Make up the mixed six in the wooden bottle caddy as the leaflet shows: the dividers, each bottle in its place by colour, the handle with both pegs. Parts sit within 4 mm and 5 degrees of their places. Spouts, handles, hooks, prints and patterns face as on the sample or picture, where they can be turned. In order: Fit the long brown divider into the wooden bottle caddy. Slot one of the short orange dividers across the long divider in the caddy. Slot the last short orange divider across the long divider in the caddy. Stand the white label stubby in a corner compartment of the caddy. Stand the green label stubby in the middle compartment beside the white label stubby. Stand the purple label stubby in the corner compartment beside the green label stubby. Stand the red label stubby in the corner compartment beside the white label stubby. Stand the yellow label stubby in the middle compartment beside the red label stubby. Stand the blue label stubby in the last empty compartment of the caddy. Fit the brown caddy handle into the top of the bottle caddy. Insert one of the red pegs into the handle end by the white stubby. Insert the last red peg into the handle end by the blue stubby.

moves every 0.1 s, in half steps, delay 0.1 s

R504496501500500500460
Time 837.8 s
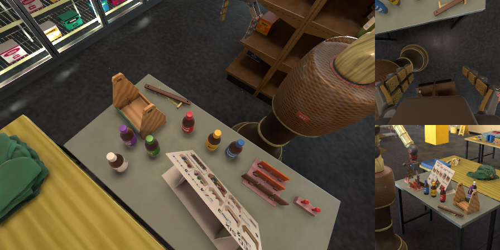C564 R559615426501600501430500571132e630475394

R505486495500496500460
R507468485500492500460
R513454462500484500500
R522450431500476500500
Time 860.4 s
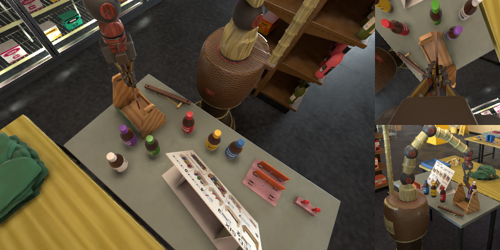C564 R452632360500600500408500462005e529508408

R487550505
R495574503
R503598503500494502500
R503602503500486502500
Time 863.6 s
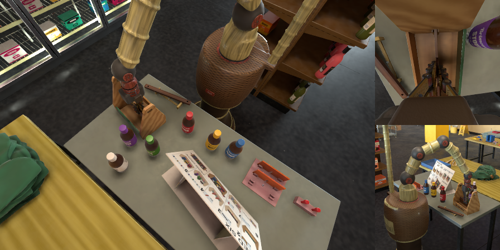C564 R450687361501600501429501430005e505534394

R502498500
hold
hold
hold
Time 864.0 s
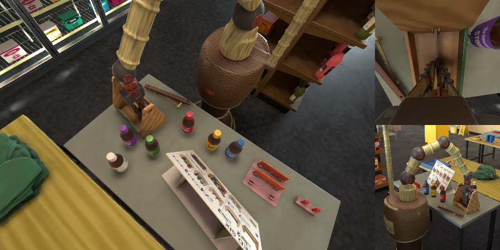C564 R450689362501600501429501430018e504535394

hold
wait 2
R502476500
R504454501
R515426506
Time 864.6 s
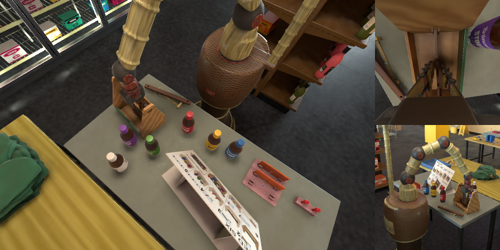C564 R451688362501600501429501430022e504534394

R536414512
R560412518500498500500
R581420521
R596432518500496498500
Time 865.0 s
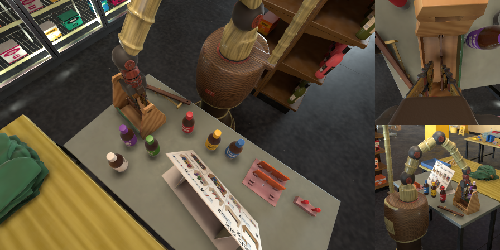C564 R456672363500600500429500430022e515523399

R600440513
R606450504502496498500
R608454494
R611460482500498498500
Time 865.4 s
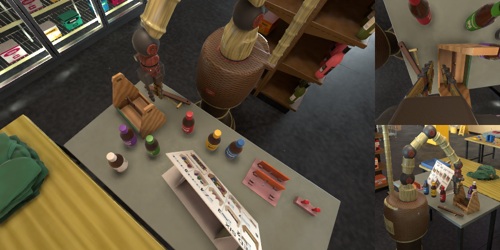C564 R476660366500600501430500428022e531511406

R609466474500498498500
R607472463500496498500
R605476454
R604480448
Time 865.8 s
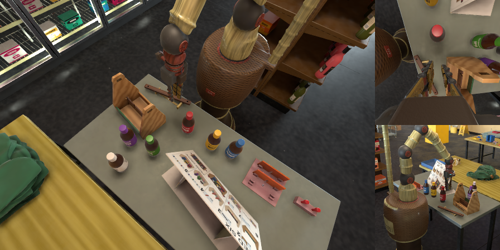C564 R497653360499600501432500427022e546505409

R601484445499496496500
R599486443
R598488438498496498500
R599488436
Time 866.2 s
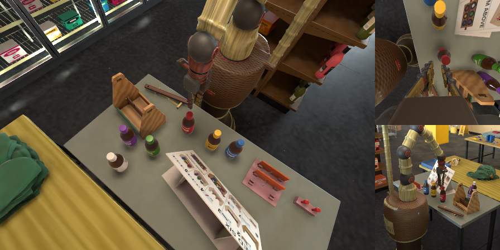C564 R517650349500600501433501426022e555503408

R598490438498498498500
R598490440499496496500
R600492441
R600492441
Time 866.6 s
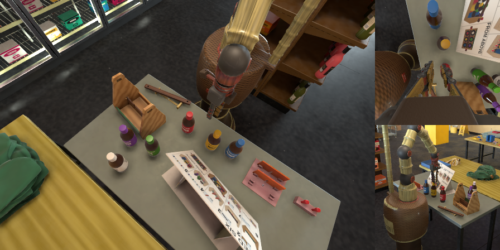C564 R536648336499600501435501424022e561504404

R602494441498498498500
R601498443498496498500
R601502443
R601506443500496498500
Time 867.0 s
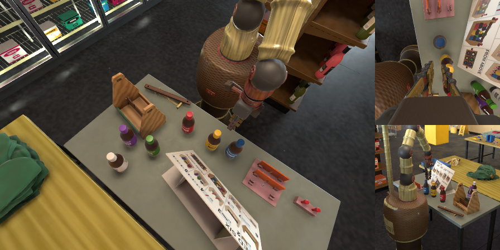C564 R556648323499600501436500423022e567505397

R601510443
R601518445
R598524447498498498500
R598530447498496498500
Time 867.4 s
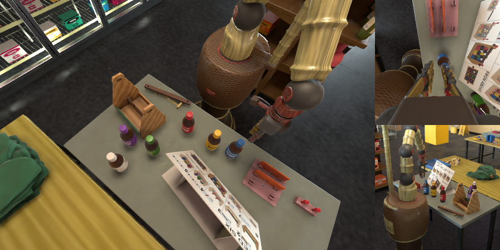C564 R576650311499600502437501422022e574509387

R594538448
R589552451498498498500
R580564457498498498500
R565576466
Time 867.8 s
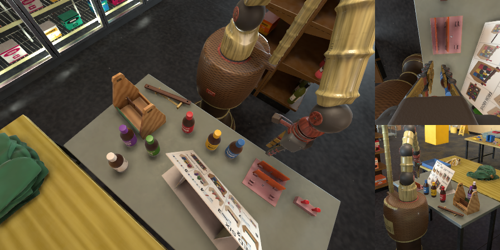C564 R594658300499600502439501421022e582517375

R547580476497498497500
R525570487
R511550496
R504524501
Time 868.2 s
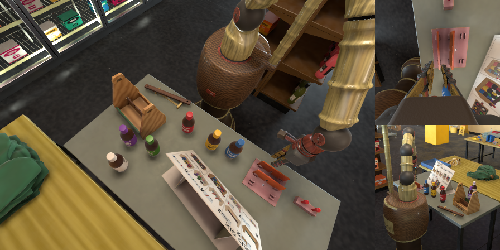C564 R604673294500600502440501420022e588527364

R502506502
hold
hold
hold
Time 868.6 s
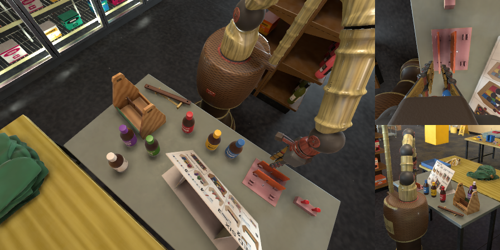C564 R605677294500600501440501420022e589529363

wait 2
R497496503
hold
R497496503
hold
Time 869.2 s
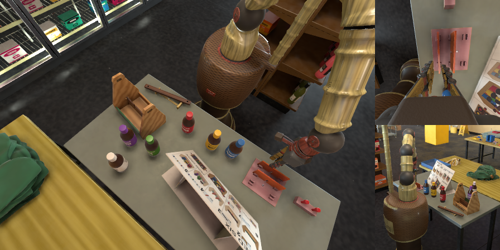C564 R605677294500600501440501420022e589529363

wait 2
R498510498
R497524495500498502500
R497540497
R498540500
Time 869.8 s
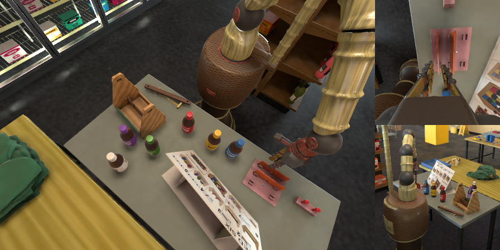C564 R604679293500600501440501420022e589531361

R500536502
R500524502500500500478
R499514504
R499506504
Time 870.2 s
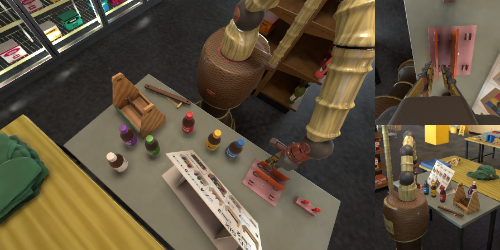C564 R604687293499600501441501420022e590536357

hold
hold
hold
hold
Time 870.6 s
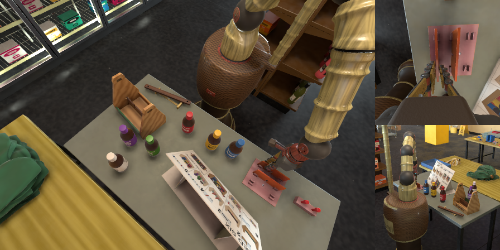C564 R604688293499600502441501420007e590536357

hold
hold
R500476502
R499452506500502500500
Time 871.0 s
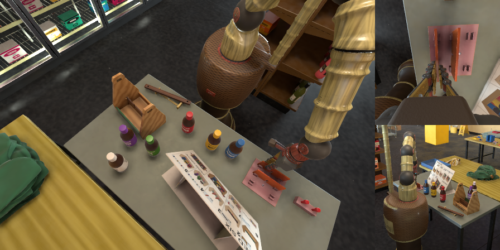C564 R604688293499600502441501420005e590536357

R488426516498510500500
R476414532500520500500
R462404542498526500500
R453402551500528500500
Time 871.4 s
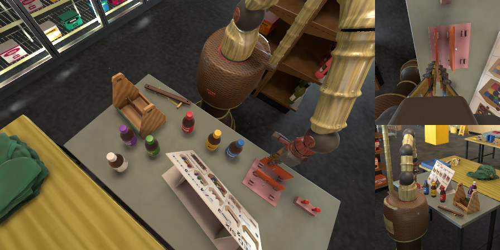C564 R602676296500600500435500424005e587528364

R445406559500528500500
R441412562500530500500
R436418565500530500500
R431424568500530502500
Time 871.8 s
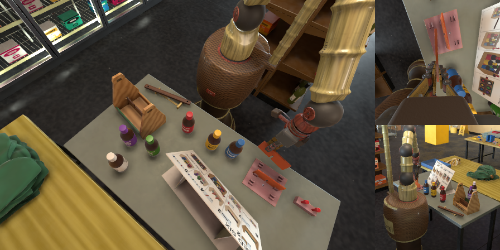C564 R593660305500600499423499436005e580514381

R426432571500530502500
R422442572500530502500
R415454575502530500500
R409464574502530500500
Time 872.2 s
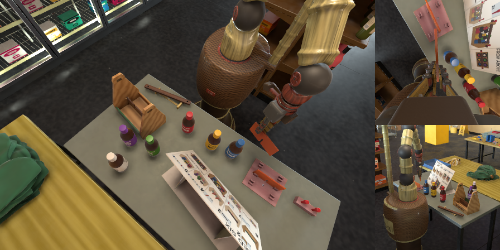C564 R578645320500600497410499456005e573504400

R405476575500530500500
R403486574500530502500
R403496576500528502500
R403502574500530502500
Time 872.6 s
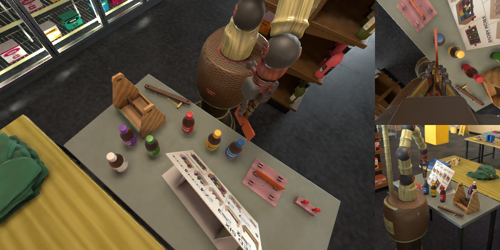C564 R559639335500600497403500475005e569500415

R403508574500530502500
R401508574499530504500
R401508574499530504500
R403508576500530502500
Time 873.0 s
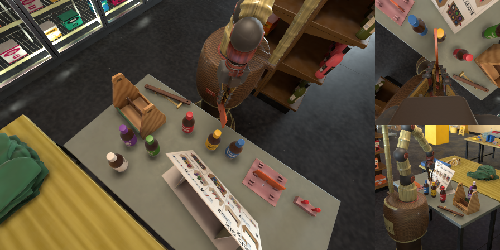C564 R543641348500600496400500493005e567499424

R403508576500530502500
R401506576500528502500
R399504573501530504500
R400506571502530502500
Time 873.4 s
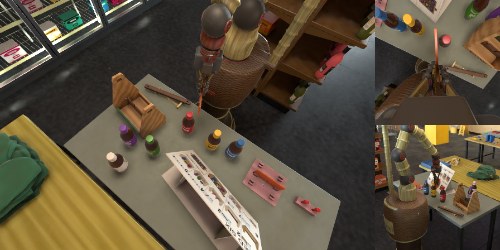C564 R521643365499600494401500516005e566499428

R397508567502530502500
R392510561500530502500
R388518548499530504500
R386526531499530504500
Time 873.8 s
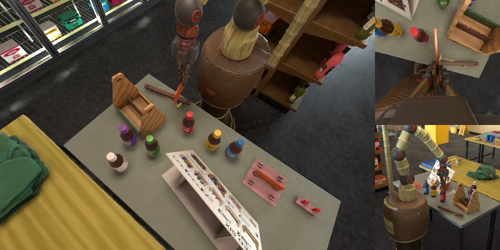C564 R504644377498600494406500533005e560500426

R390538504502530502500
R394546478500530502500
R406556452500528502500
R420560439498528502500
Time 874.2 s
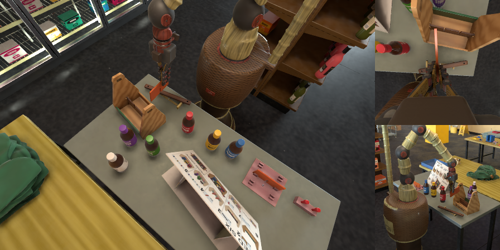C564 R479652380497600494416500554005e543505419

R436560430498528502500
R450558431497524503500
R467550447497514503500
R481538467
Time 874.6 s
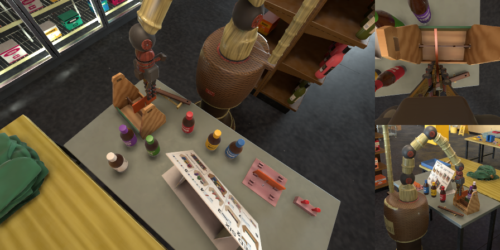C564 R465664367495600494428501569005e526514407

R493520484498502502500
hold
hold
hold
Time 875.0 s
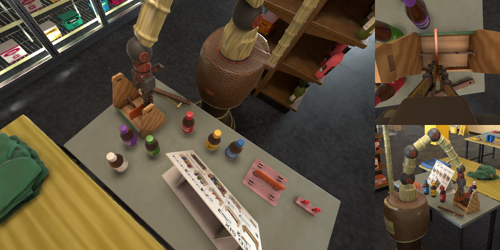C564 R462670363494600493430501571005e522518403

hold
hold
hold
R502496500
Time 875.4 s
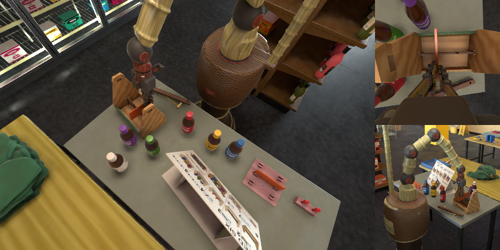C564 R462670363494600493429501571005e522519403

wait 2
R502508500
R504520501500500502500
R504528501
R502526500
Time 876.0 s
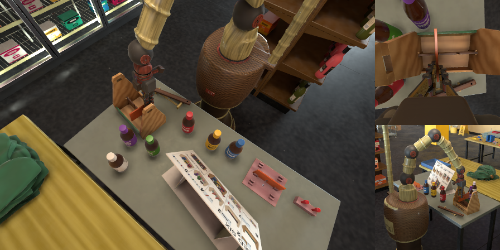C564 R463673362494600493429500571005e521520402

R502522502500500500500
R503518503502500498500
R503512503503500497500
R502508500505500497500
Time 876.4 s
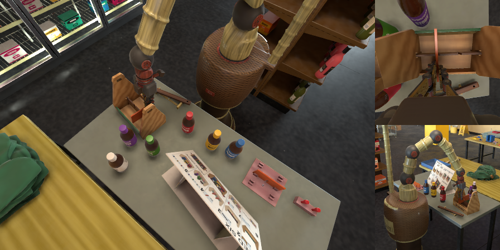C564 R463678362494600494429500571005e518523400

R500506500505500495500
R498508498506500493500
R498510498506500493500
R498512498505500495500
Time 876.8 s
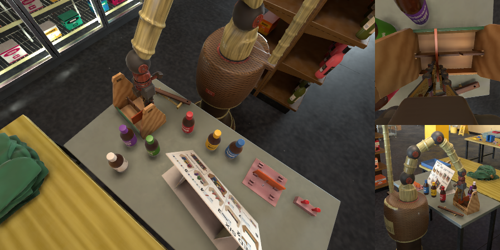C564 R462680362499600498430501571005e516525398

R498506498505500497500
hold
hold
hold
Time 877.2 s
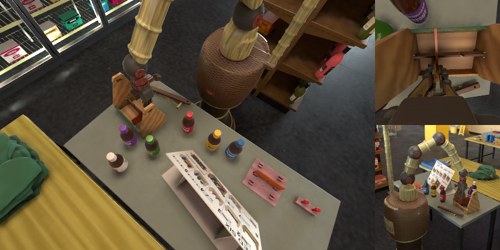C564 R462682361501600501430500571005e513527396

hold
R502510500
R502524500
R502528502
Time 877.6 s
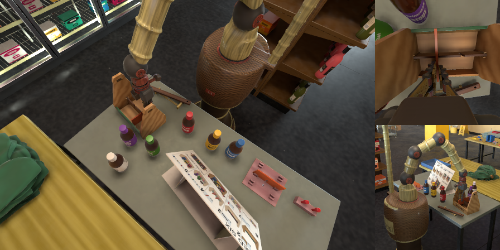C564 R462683362501600501430500571005e513528395

R502522502500500500516
R502512502
R504504501
hold
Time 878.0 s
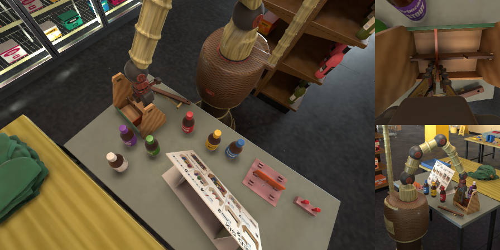C564 R462687362501600501430500571005e510531394

hold
hold
hold
hold
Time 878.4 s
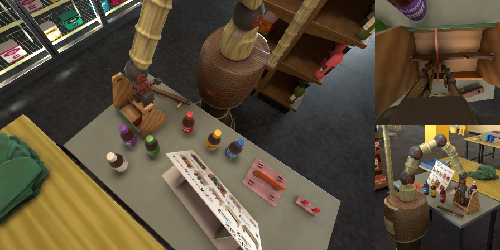C564 R462688362501600501430500571022e510531394

hold
hold
hold
hold
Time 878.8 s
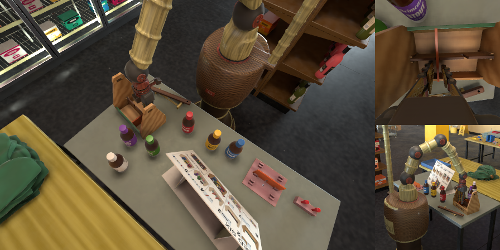C564 R462688362501600501430500571022e510531394

hold
R502476500
R502452502
R500418510498496500500
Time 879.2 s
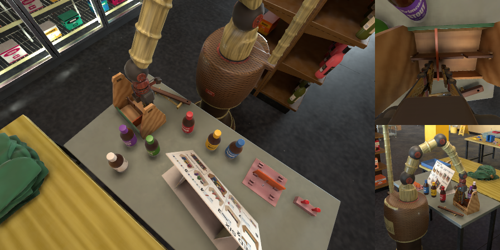C564 R462685361501600501430500571022e511530394

R503400521500492500500
R507386530500482500500
R519388535500474500500
R536392531500470500500
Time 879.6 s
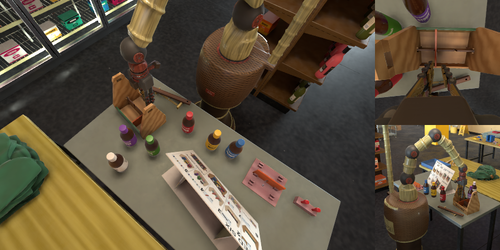C564 R463666366501600500424500565022e520519402

R557400519500470498500
R580418498502470498500
R599438480502470498500
R611462464502468498500
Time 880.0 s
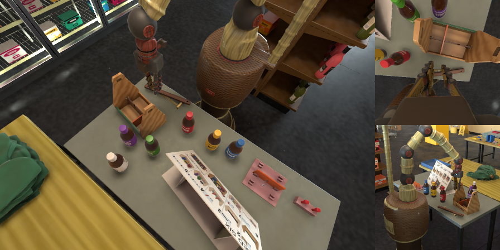C564 R475647368500600501412500548022e536508411

R613476456500468498500
R612488452498468498500
R610492449498470498500
R611496447498470498500
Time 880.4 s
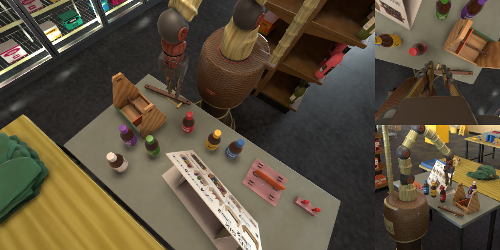C564 R497643359500600501404499527022e549503413

R611500447498470498500
R611502447498468498500
R611504447498468498500
R610504449498470498500
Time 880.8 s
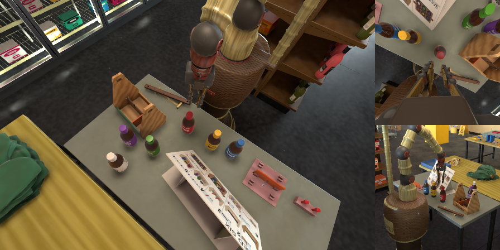C564 R518643347499600501400499506022e557502413

R610504449499470496500
R612504452499470496500
R612504452498468498500
R613504454498468498500
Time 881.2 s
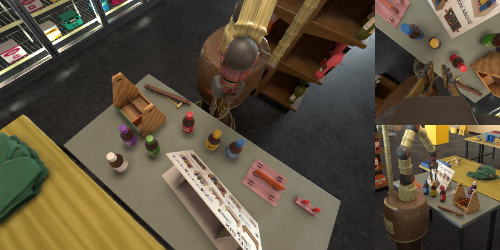C564 R540644337499600501401500486022e562502409

R613504454498470498500
R612504452499470496500
R610506449499470496500
R609510447498468498500
